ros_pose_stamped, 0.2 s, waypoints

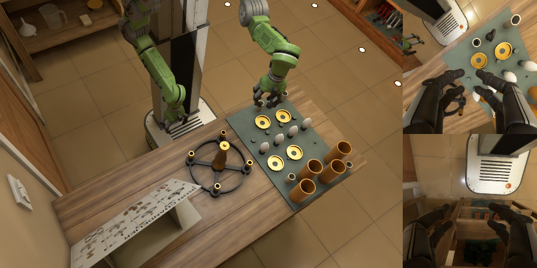R 172 -185 702, 0 0 -100, -8 100 0, 70, tips 18 -43 147, 18 43 147, -18 43 147, -18 -43 147. L 423 68 1042, 0 -1 -100, 59 81 -1, 19, tips 18 18 146, 18 -17 146, -18 -18 147, -18 18 147. Base. Camera 833 -576 2029, -36 31 -88, 53 84 8
right_pose: {position: {x: 0.1719, y: -0.1852, z: 0.7018}, orientation: {x: -0.041, y: 0.999, z: -0.001, w: 0.001}}
right_gripper: {position: 0.0699}
right_thumb: {thumb_x: 0.0184, thumb_y: -0.0434, thumb_z: 0.1469}
right_index: {index_x: 0.0184, index_y: 0.0425, index_z: 0.1468}
right_middle: {middle_x: -0.0184, middle_y: 0.0425, middle_z: 0.1468}
right_ring: {ring_x: -0.0184, ring_y: -0.0425, ring_z: 0.1468}
left_pose: {position: {x: 0.4226, y: 0.0676, z: 1.0418}, orientation: {x: 0.310, y: 0.951, z: -0.007, w: 0.001}}
left_gripper: {position: 0.0193}
left_thumb: {thumb_x: 0.0182, thumb_y: 0.0178, thumb_z: 0.1465}
left_index: {index_x: 0.0184, index_y: -0.0175, index_z: 0.1463}
left_middle: {middle_x: -0.0184, middle_y: -0.0179, middle_z: 0.1466}
left_ring: {ring_x: -0.0184, ring_y: 0.0178, ring_z: 0.1466}
base: {forward: 0.0000, left: 0.0000, turn_left: 0.000}

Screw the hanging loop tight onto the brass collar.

right_pose: {position: {x: 0.1717, y: -0.1851, z: 0.7018}, orientation: {x: -0.041, y: 0.999, z: -0.002, w: 0.001}}
right_gripper: {position: 0.0701}
right_thumb: {thumb_x: 0.0184, thumb_y: -0.0432, thumb_z: 0.1469}
right_index: {index_x: 0.0184, index_y: 0.0429, index_z: 0.1468}
right_middle: {middle_x: -0.0184, middle_y: 0.0429, middle_z: 0.1468}
right_ring: {ring_x: -0.0184, ring_y: -0.0429, ring_z: 0.1468}
left_pose: {position: {x: 0.4118, y: 0.0997, z: 1.0285}, orientation: {x: 0.384, y: 0.923, z: -0.003, w: -0.004}}
left_gripper: {position: 0.0196}
left_thumb: {thumb_x: 0.0182, thumb_y: 0.0179, thumb_z: 0.1463}
left_index: {index_x: 0.0184, index_y: -0.0178, index_z: 0.1464}
left_middle: {middle_x: -0.0184, middle_y: -0.0179, middle_z: 0.1461}
left_ring: {ring_x: -0.0184, ring_y: 0.0177, ring_z: 0.1463}
base: {forward: 0.0001, left: 0.0000, turn_left: 0.000}
